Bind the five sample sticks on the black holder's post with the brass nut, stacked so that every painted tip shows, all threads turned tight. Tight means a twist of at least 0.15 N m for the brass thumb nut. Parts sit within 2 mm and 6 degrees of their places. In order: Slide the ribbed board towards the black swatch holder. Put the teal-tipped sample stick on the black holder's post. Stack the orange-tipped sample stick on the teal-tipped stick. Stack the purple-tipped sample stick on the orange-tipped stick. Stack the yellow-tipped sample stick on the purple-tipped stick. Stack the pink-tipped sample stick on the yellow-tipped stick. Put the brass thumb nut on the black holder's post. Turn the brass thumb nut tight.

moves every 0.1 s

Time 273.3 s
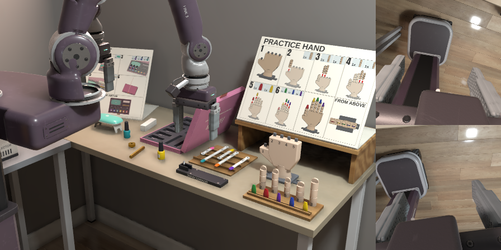C522 R501629543499600500586501449094e475507535 L430609587500600500586500449094e387497577

R499499500 L499499500
B503497495
B510490483
L500500500 B520481467
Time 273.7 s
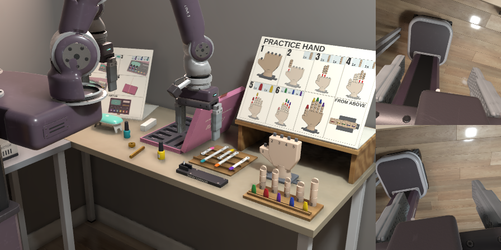C522 R504628540500600500584500446094e478507534 L434608586501600500584499446094e390498578

B529472451
B536464439
B539460434
B540459432
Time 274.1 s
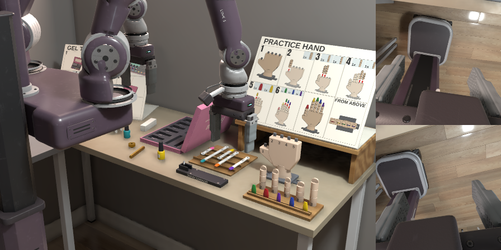C522 R527629523499600500573501432094e497507522 L466609581500600500573500432094e417498580

B538462435
B533466442
B526473455
B518483470
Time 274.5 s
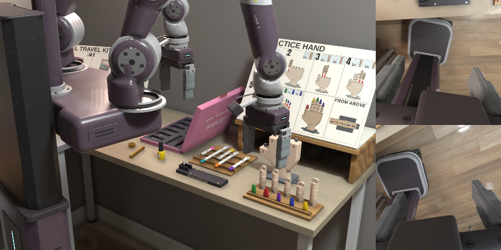C522 R541629506499600500562501422094e513507507 L489609572500600500562500422094e445497578

B508493487
hold
hold
hold
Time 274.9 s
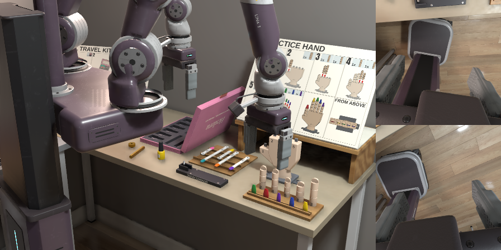C522 R541628504499600500560500420094e515507505 L491608571501600500560500420094e448497577

hold
R502501499
hold
hold
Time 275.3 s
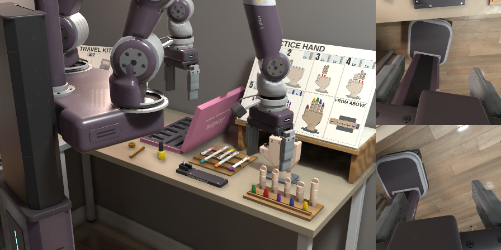C522 R543629503499600500560501420094e515507505 L493609570500600500560500420094e449498577

hold
L503504504500505500460
L510510508499511501460
L515517512499516502460
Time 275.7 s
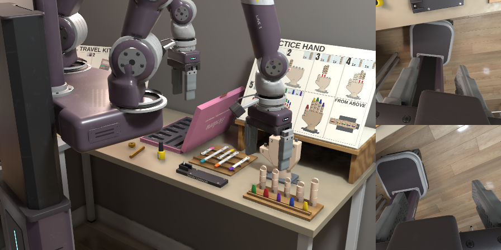C522 R542629503499600500560501420094e515507505 L495612573499600499552500414054e452499578

L517524515499519502466
L520532518499523501500
L522537519499525501500
L524543520499527502500
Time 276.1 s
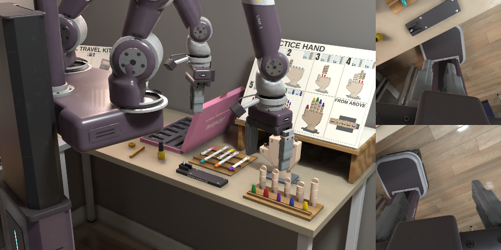C522 R542629503499600500560501420094e515507505 L504626580495600499520500402020e465510581

L525547522500528502500
L526551523500529502500
L526553522501529502500
L525553522501528501500
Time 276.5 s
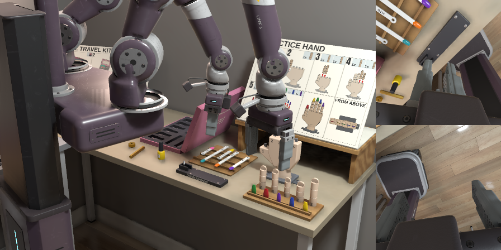C522 R542629503499600500560501420094e515507505 L515645588490599501482499402020e481531586

L523551521501526501500
L521548519501524501500
L519543517502521500500
L516536514502517499500
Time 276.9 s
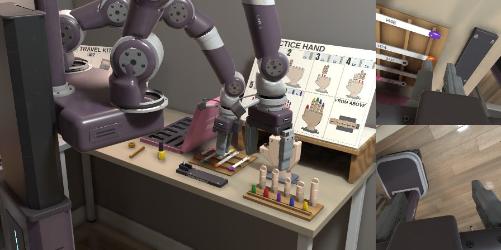C522 R542629503499600500560501420094e515507505 L525668597488599507447499415020e489554590

L513528511501514499500
L506515506501508499500
hold
L500499500
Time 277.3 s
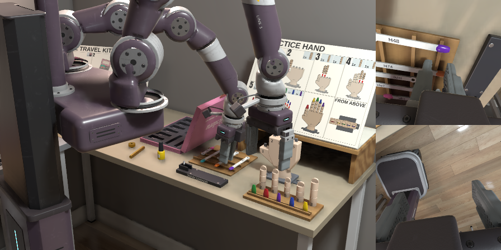C522 R542629503499600500560501420094e515507505 L528674600489599509439500421020e490563590

hold
R499499500 L500500500
L499504501
L499508501
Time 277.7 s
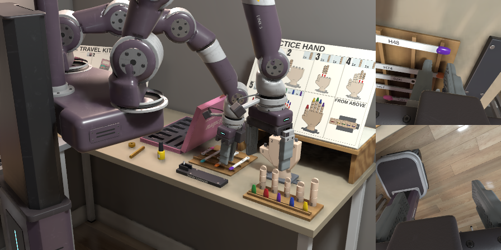C522 R542629503499600500560501420094e515507505 L528675600489599509439500421020e490564590

L498512502
L497514502
L497510501
L498504500
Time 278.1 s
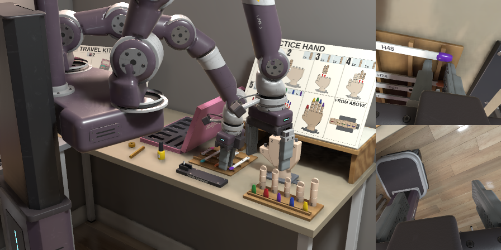C522 R542629503499600500560501420094e515507505 L527680600489599509439500421020e490569591

L499500500
hold
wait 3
L498498500
hold
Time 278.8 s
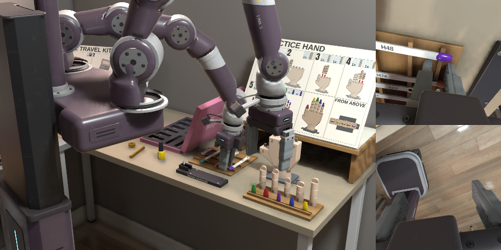C522 R542629503499600500560501420094e515507505 L527680600489599509439500421020e490569591

hold
hold
L499499501500501500480
hold
hold
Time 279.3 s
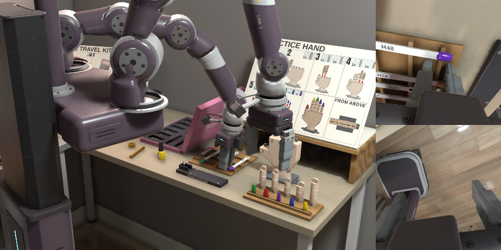C522 R542629503499600500560501420094e515507505 L527680600489599509438500422020e490569591

hold
hold
hold
hold
hold
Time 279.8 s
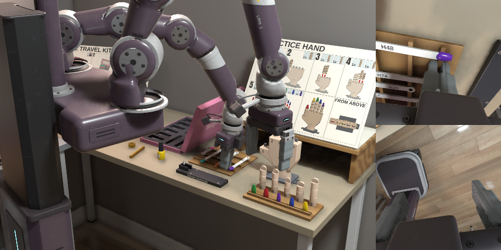C522 R542629503499600500560501420094e515507505 L527680600489599509438500421005e490569591

L501499496500499500500
L504499491500497500500
L507499486500495500500
L509499482500494500500
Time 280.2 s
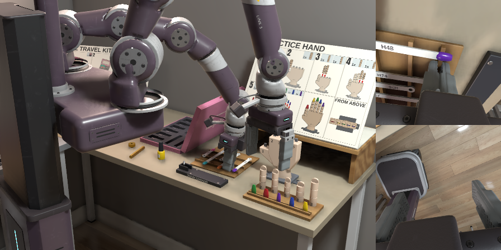C522 R542629503499600500560501420094e515507505 L530680596489599508443500418005e491571589

L510499481500494500500
L509499483500494500500
L505499489
L502499495499499499500
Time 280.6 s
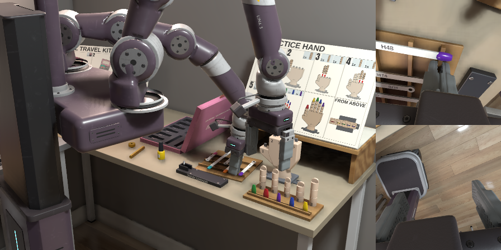C522 R542629503499600500560501420094e515507505 L533680590488599507448500414005e491575585

hold
hold
L498499501500500500500
L498499500500500500513
L499499500
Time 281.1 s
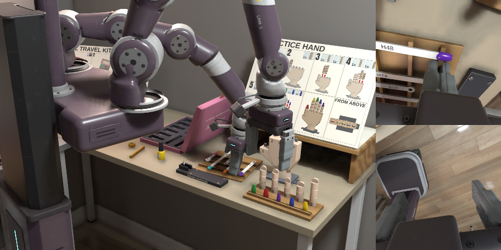C522 R542629503499600500560501420094e515507505 L533680590488599507448500414011e491574585

hold
hold
L499495501
L499487501
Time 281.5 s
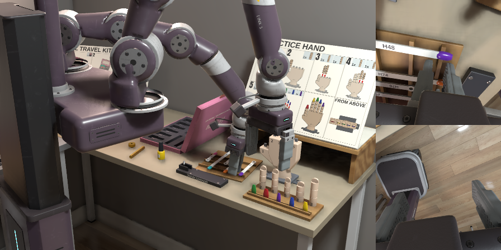C522 R542629503499600500560501420094e515507505 L534679590488599507448500414018e491574585

L498484504500506500500
L496488511500518500500
L494493520500531500500
L494495528500541500500
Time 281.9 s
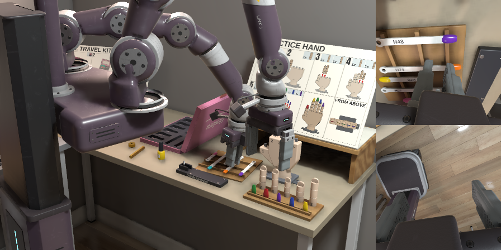C522 R542629503499600500560501420094e515507505 L532675596491599510423500436018e491567587

L493497532500548500500
L492498534500554500500
L492498534500554500500
L493499532500551499500
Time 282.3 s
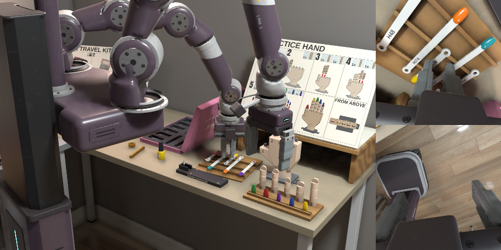C522 R542629503499600500560501420094e515507505 L529674610501599513400500508018e489561595

L494499528501545499500
L494499522501537500500
L496499515501525500500
L498499507500511500500
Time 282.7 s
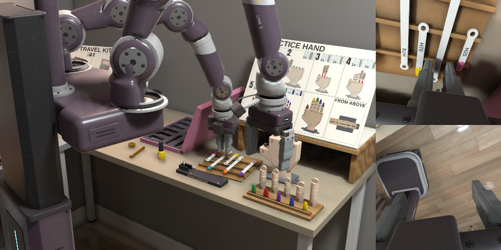C522 R542629503499600500560501420094e515507505 L528674619508599512415500552018e487559602

hold
L499499499500500500500
hold
L499501499
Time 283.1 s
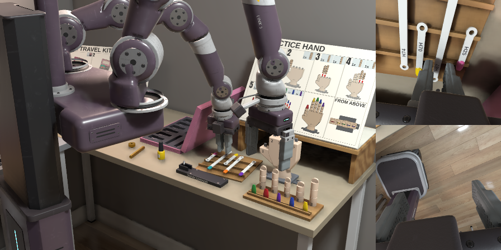C522 R542629503499600500560501420094e515507505 L528674618507599512415500553018e487559602

L498506499500501500500
L498508499
L498507499
L499505500
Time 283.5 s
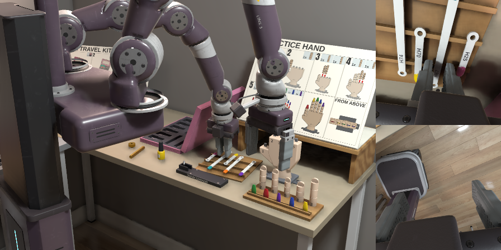C522 R542629503499600500560501420094e515507505 L528678618507599512416500554018e488561602

L499503501
L499502501
hold
hold
hold
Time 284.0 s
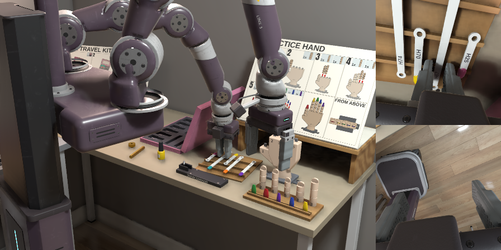C522 R542629503499600500560501420094e515507505 L528679618507599512416500554018e488563602

L498499500500500499482
hold
L499499500
hold
L499496499
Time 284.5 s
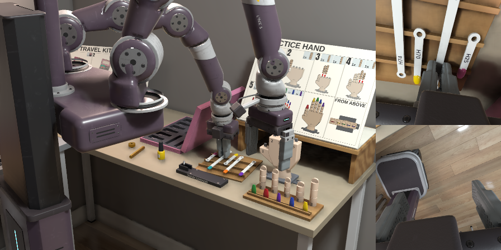C522 R542629503499600500560501420094e515507505 L528679618508599512416501554009e488562602

L498491499
L500486491500494500500
L504482477500483500500
L506482462500471501500
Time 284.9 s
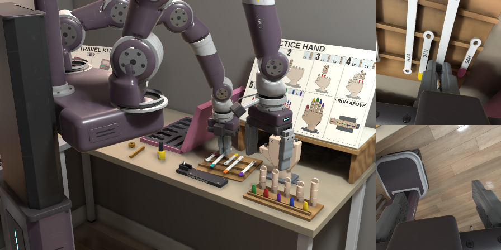C522 R542629503499600500560501420094e515507505 L529673614507599513410501544009e488558599

L505486453500462501500
L496492455500455500500
L482497464500451500500
L466499478499450500500
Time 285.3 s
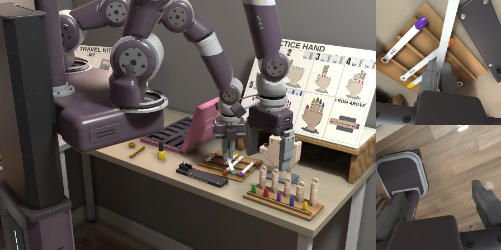C522 R543629503499600500560501420094e515507505 L527670595498599515402501482009e489556586

L453500493499451500500
L449501503499457501500
Re500501500 L453502508499465501500e497488511
L466502507500476501500
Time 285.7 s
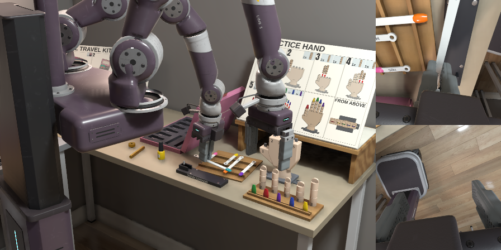C522 R542629503499600500560501420094e515507505 L508670594491599510431501427009e487549587

L483501504500489501500
hold
hold
hold
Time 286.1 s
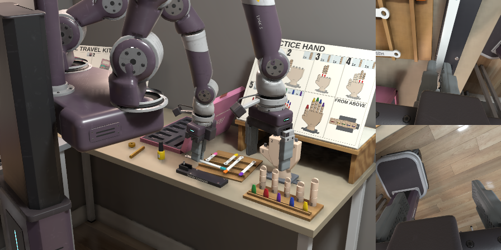C522 R542629503499600500560501420094e515507505 L504671595489599509439500421009e486549588

L494502495
L491505491
L492504492
L496502496
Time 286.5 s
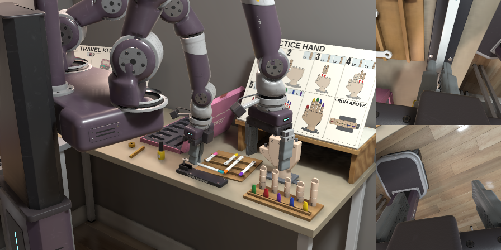C522 R542629503499600500560501420094e515507505 L502672593489599509438500421009e486550586

L498502499
L498504500
L498507500
L499509500
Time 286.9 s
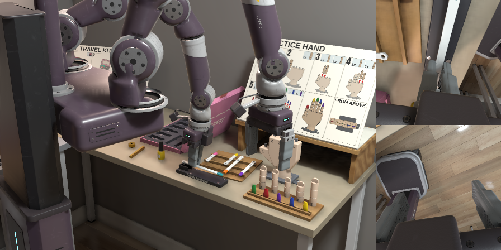C522 R542629503499600500560501420094e515507505 L502674592489599509439500421009e487552586

L499510500
L499511500
L499508500
L499504500
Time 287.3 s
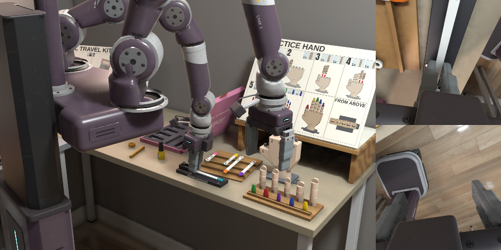C522 R542629503499600500560501420094e515507505 L502679592489599509438500421009e488556586

hold
L499500501
hold
hold
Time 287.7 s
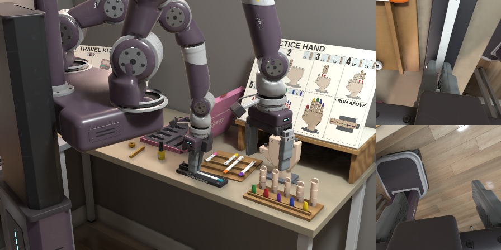C522 R542629503499600500560501420094e515507505 L502679592490599508438500421009e488556586

L498500500501500500510
L498500500501500500507
hold
hold
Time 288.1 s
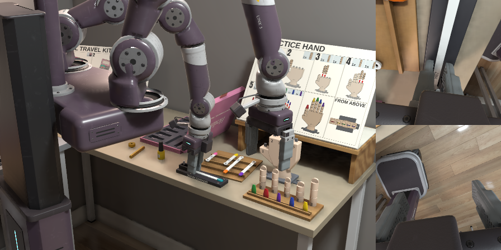C522 R542629503499600500560501420094e515507505 L502680592489599509438501421016e487556586

L499496500
L499484500
L501473500500502500500
L511479499500511500500
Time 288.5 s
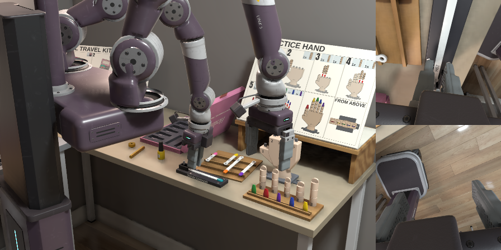C522 R542629503499600500560501420094e515507505 L502674592490599509438501422016e487551586

L523493498500522500500
L534501498500533501500
L540502501500541500500
L542502508499547500500
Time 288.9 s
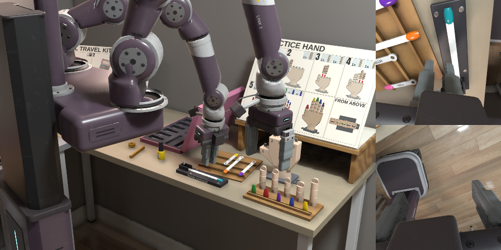C522 R542629503499600500560501420094e515507505 L513672592493599512414500450016e488553584

L542502516499550500500
L538502524500549499500
L532502528500545498500
L525502528500537498500
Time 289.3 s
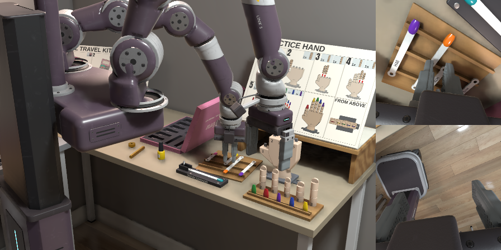C522 R542629503499600500560501420094e515507505 L530673599502599514402499519016e490560590

L519501524500529499500
L510500514500517499500
hold
hold
